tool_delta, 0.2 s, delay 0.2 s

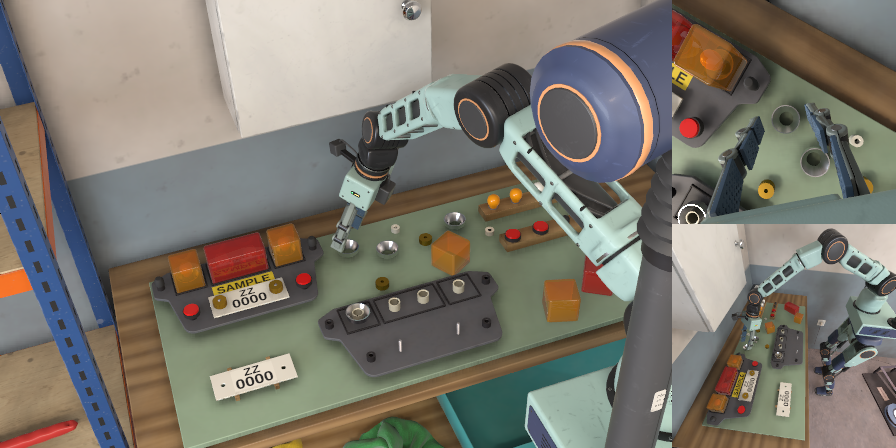R -67 1114 1298, -30 94 17, 46 -1 89, 61. Base. Camera 1187, -5 64 76, 100 8 0

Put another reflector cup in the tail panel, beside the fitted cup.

R491499528500500500500 B500500500
